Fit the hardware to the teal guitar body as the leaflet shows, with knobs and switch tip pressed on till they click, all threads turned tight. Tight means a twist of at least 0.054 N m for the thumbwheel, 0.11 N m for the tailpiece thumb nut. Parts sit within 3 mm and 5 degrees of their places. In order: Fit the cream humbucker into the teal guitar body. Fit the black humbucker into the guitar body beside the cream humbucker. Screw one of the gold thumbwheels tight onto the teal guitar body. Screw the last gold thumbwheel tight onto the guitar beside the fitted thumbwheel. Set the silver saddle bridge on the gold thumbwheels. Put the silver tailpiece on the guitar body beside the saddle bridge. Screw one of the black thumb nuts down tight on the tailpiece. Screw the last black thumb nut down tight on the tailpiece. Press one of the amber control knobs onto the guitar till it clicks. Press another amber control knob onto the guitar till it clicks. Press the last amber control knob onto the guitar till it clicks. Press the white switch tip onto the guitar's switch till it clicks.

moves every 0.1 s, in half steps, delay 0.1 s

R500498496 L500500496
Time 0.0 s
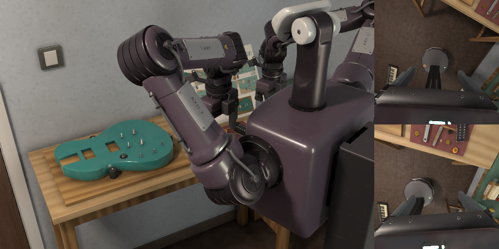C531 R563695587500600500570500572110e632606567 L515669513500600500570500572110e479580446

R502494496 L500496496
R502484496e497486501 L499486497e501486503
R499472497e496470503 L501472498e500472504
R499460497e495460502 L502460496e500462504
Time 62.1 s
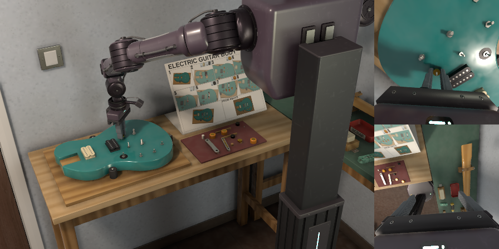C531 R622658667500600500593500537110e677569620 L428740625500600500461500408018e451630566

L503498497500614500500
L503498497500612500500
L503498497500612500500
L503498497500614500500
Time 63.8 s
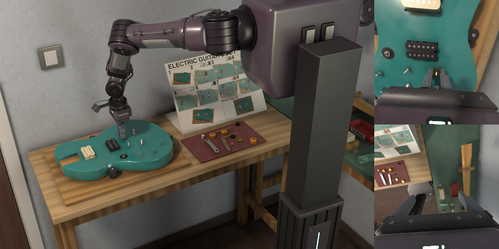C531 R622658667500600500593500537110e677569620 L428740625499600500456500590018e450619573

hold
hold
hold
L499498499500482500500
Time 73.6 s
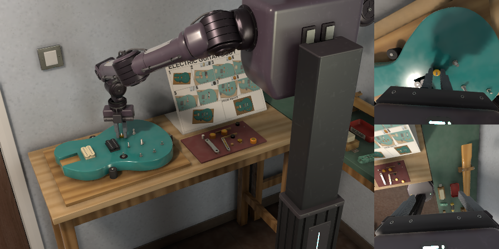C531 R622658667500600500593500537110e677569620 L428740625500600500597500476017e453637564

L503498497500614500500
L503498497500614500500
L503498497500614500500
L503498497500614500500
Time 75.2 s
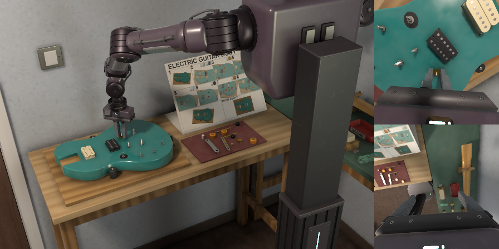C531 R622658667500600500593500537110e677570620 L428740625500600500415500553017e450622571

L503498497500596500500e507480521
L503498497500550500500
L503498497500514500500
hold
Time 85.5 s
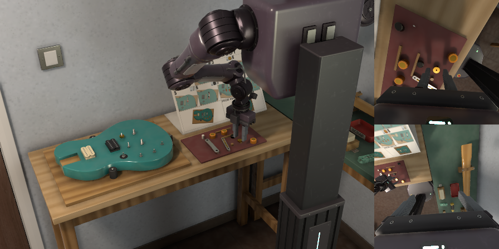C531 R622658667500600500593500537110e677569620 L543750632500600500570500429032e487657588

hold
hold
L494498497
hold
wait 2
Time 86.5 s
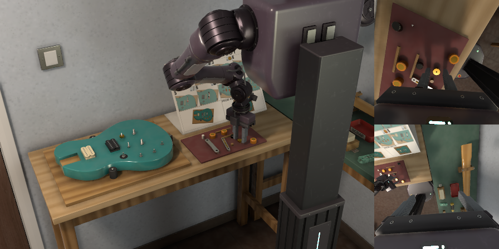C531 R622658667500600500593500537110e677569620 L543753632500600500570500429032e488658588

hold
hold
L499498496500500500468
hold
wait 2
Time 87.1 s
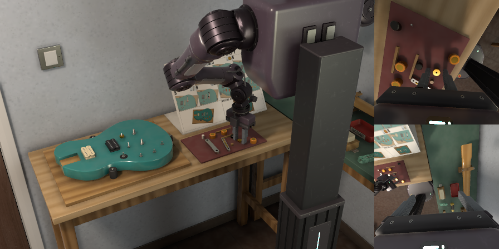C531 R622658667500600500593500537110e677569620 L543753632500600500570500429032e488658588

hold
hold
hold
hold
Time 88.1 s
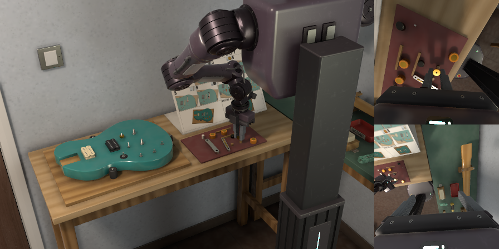C531 R622658667500600500593500537110e677569620 L542749631500600500571500430018e486657588

L413470479500474500500
L400474475500468500500
L396476473500468500500
L396478476500468500500e436470448
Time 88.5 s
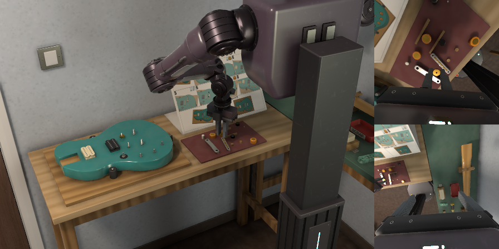C531 R622658667500600500593500537110e677569620 L519742626500600500586500449018e469653575

L396480476500468500500
L396478476500468500500
L396480473500468500500
L394482475500468500500
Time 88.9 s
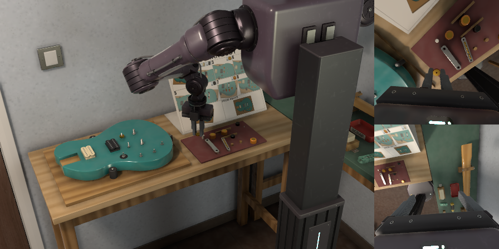C531 R622658667500600500593500537110e677569620 L496738622500600500596500472018e457646562

L394482475500468500500
L396482476500468500500
L396484476500468500500
L394484475500468500500
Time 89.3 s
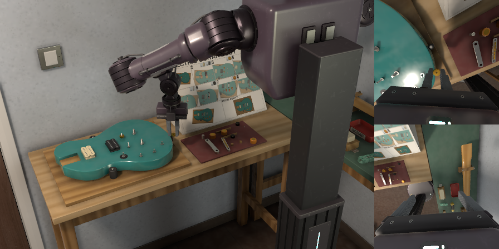C531 R622658667500600500593500537110e677569620 L473734616500600500600500496018e450638551

L394486475500468500500
L396488476500468500500e486470474
L403490478500468500500
L411492481501468501500
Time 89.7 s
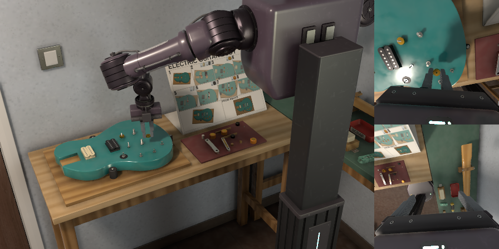C531 R622658667500600500593500537110e677569620 L452732612500600500598500518018e448633545

L428496484501468501500
L446500485500468500500
L468504490500476500500
L484506496499486501500
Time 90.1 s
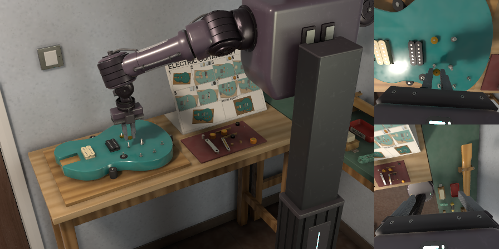C531 R622658667500600500593500537110e677569620 L437732609500600500591500541018e447631542

L496502499499492501500
hold
hold
hold
hold
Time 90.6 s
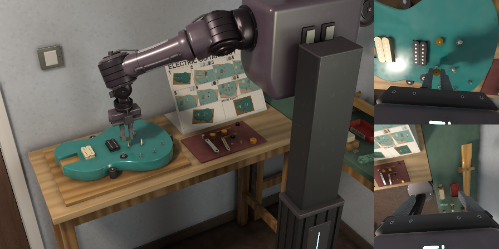C531 R622658667500600500593500537110e677569620 L436732609500600500589500546018e447631543

hold
hold
L504500499
hold
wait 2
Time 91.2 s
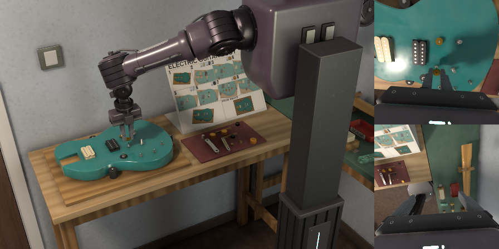C531 R622658667500600500593500537110e677569620 L436732609500600500589500546018e447631543

L501500499
L501504499
L501506499
L500508497
L500508497
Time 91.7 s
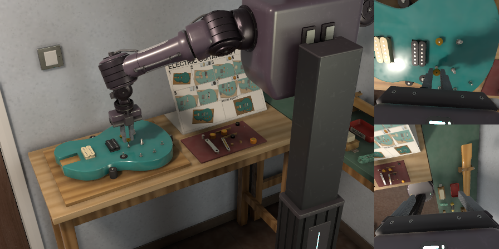C531 R622658667500600500593500537110e677569620 L436734609500600500589500546018e447632543

L501508499
L503508500
L501506499
L501504499
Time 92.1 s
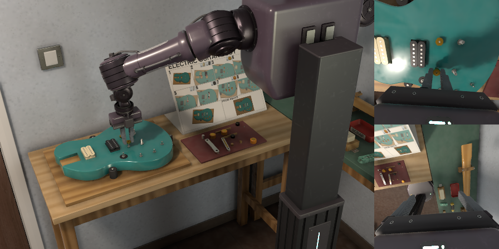C531 R622658667500600500593500537110e677569620 L436736609500600500589500546018e447633543

L503504497
L503504497
L501506499
L501506499
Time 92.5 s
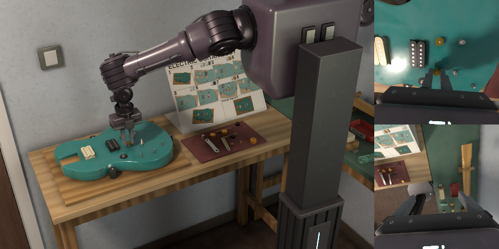C531 R622658667500600500593500537110e677569620 L436738609500600500589500546018e448634544

L501506499
L503506497
L503508497
hold
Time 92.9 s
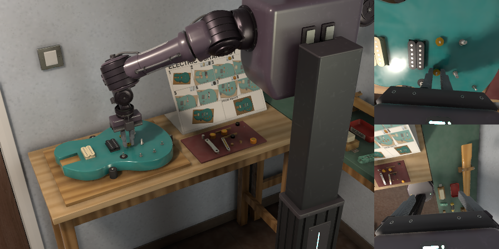C531 R622658667500600500593500537110e677569620 L436739609500600500589500546018e448634544

L503504497
hold
hold
hold
L503504497500548500500
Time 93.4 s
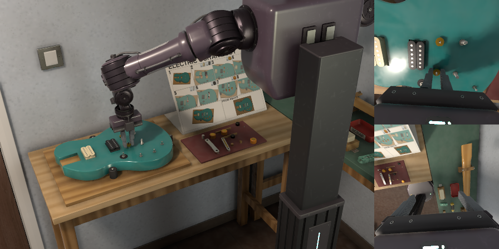C531 R622658667500600500593500537110e677569620 L436739609500600500589500546018e448635544

L503504497500596500500
L503504497500612500500
L503504497500614500500e496486513
L503504497500614500500
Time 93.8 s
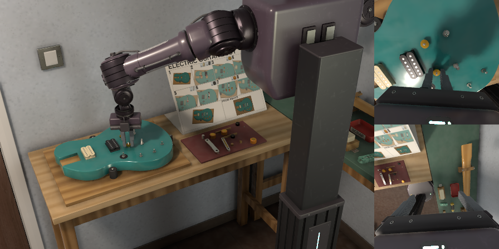C531 R622658667500600500593500537110e677569620 L436739609500600500598500480018e447632545

L503504497500614500500
L503504497500614500500
L503504497500614500500
L503504497500614500500
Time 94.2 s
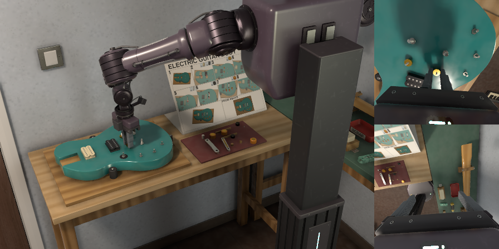C531 R622658667500600500593500537110e677569620 L436739609500600500549500413018e446629547

L503504497500614500500
L503504497500614500500
L503504497500616500500
L503504497500616500500e497484517
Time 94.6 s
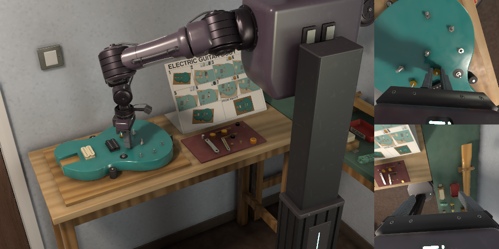C531 R622658667500600500593500537110e677569620 L436739609500600500477500403018e446628548

L503504497500614500500
L503504497500614500500
L503504497500614500500
L503504497500614500500
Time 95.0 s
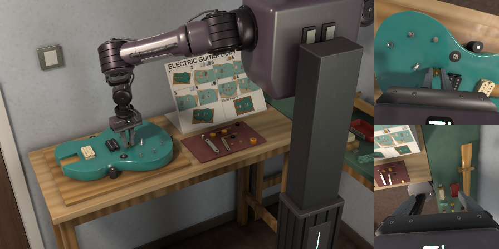C531 R622658667500600500593500537110e677569620 L436739609500600500406500465018e445624550

L503504497500614500500
L503504497500614500500
L503504497500614500500
L503504497500614500500
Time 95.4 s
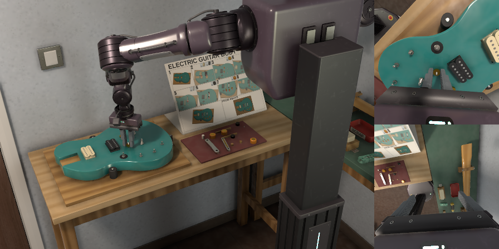C531 R622658667500600500593500537110e677569620 L436739609500600500408500538018e445622551

L503504497500606500500
L503504497500566500500
L503504497500524500500
hold
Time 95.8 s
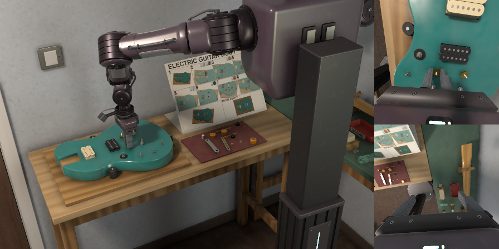C531 R622658667500600500593500537110e677569620 L436739609500600500454500589018e445621553

hold
L501498499
hold
hold
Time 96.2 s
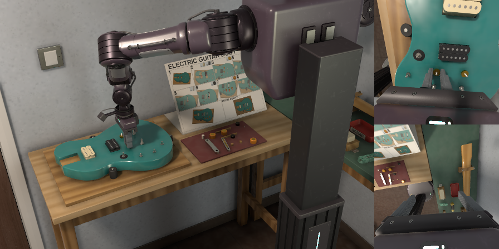C531 R622658667500600500593500537110e677569620 L436739609500600500456500590018e445620553

hold
L501498499500500500510
L501498499500500500509
hold
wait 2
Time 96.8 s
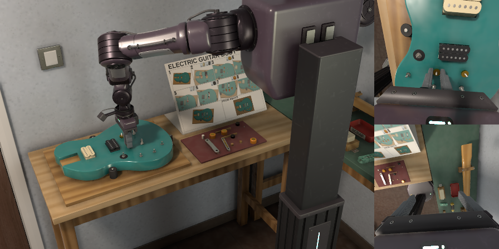C531 R622658667500600500593500537110e677569620 L436739609500600500456500590021e445620553

hold
L500500497500496500500
L501502499500462500500
L503502497500416500500
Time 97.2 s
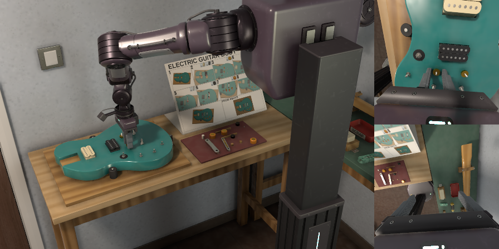C531 R622658667500600500593500537110e677569620 L436739609500600500455500589027e445620553

L503500497501392501500
L501500499501388501500
L500498497500388500500
L500498497501388499500
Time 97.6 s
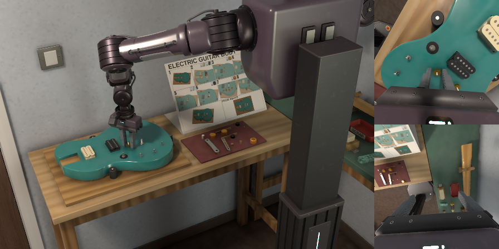C531 R622658667500600500593500537110e677569620 L436740609500600500403500526027e445624550

L501498499501386499500
L501498499500386500500
L501498499500386500500
L503500497500388500500e503510503
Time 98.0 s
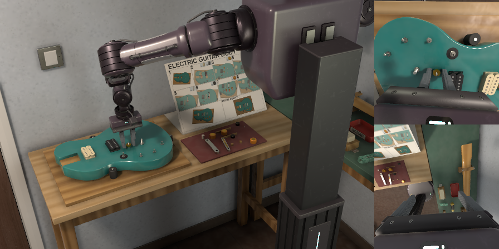C531 R622658667500600500593500537110e677569620 L436740609500600500418500443027e446627548

L501500499500388500500
L503498500500386500500
L501498499500386500500
L501498499500388500500
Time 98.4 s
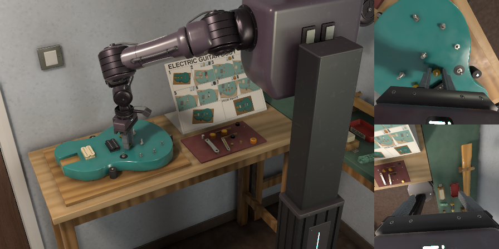C531 R622658667500600500593500537110e677569620 L436740609500600500490500400027e446629547

L501498499500388500500
L501498499500388500500
L501498499500386500500e503508500
L501498499500386500500
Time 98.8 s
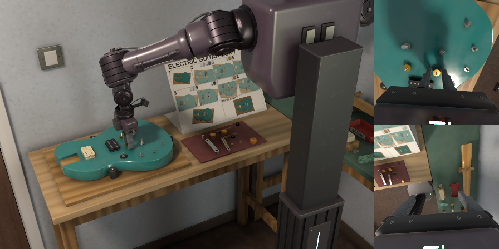C531 R622658667500600500593500537110e677569620 L436740609500600500569500428027e447632546

L501498499500388500500
L501500496500388500500
L500498497501386499500
L501498499501390499474
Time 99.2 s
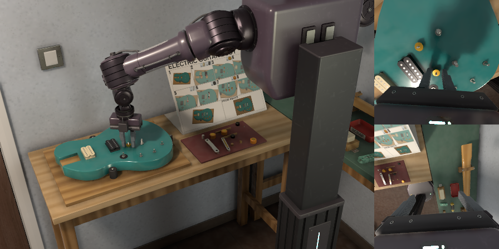C531 R622658667500600500593500537110e677569620 L436740609500600500600500495027e448634545

L501498499500426500500
L501498499500472500500
hold
L501498499500504500500
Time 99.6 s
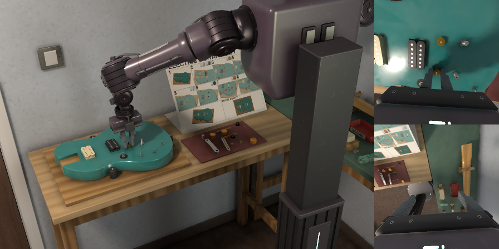C531 R622658667500600500593500537110e677569620 L436739609500600500587500548018e448636544

L501498499500538500500
L501500499500584500500
L501500499500608500500e496484513
L501500499500614500500
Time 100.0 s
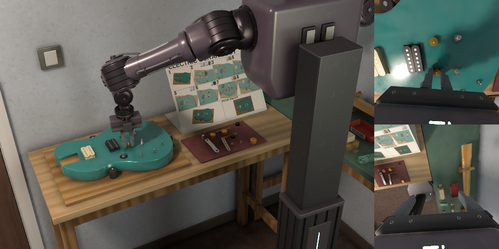C531 R622658667500600500593500537110e677569620 L436739609500600500600500508018e448633545

L501500499500614500500
L501500499501612501500
L503500497501612501500
L503500497500614500500
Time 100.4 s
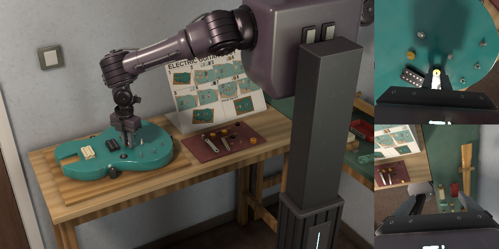C531 R622658667500600500593500537110e677569620 L436739609500600500578500438018e447631546

L503500497500614500500
L503500497501614501500
L503500497501614501500
L503500497500612500500e497488514
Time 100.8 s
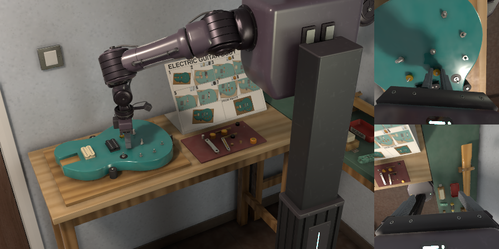C531 R622658667500600500593500537110e677569620 L436740609500600500492500400018e446629547

L503500497500612500500
L503500497500614500500
L503500497500614500500
L503500497500614500500
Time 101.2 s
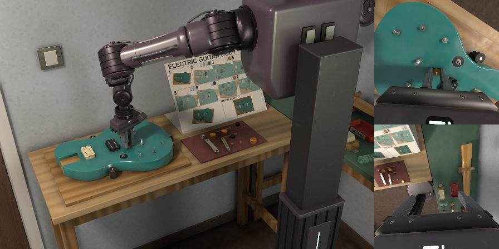C531 R622658667500600500593500537110e677569620 L436740609500600500419500441018e446626549

L503500497500614500500
L503500497500612500500
L503500497500612500500e498486518
L503500497500614500500
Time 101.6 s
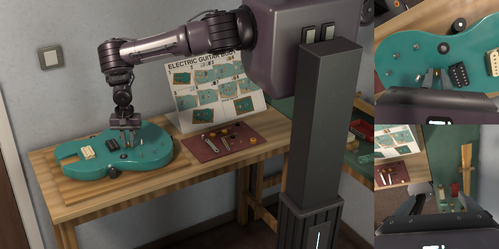C531 R622658667500600500593500537110e677569620 L436740609500600500403500523018e445623551

L503500497500614500500
L503500497500610500500
L503500497500574500500
L503500497500528500500
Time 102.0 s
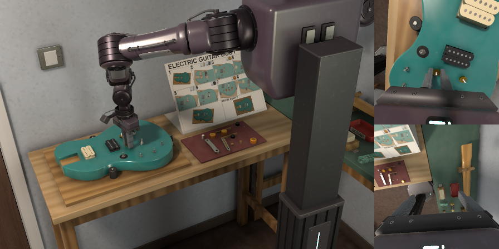C531 R622658667500600500593500537110e677569620 L436740609500600500451500587018e445621553

L503500497500506500500
hold
L501498499
hold
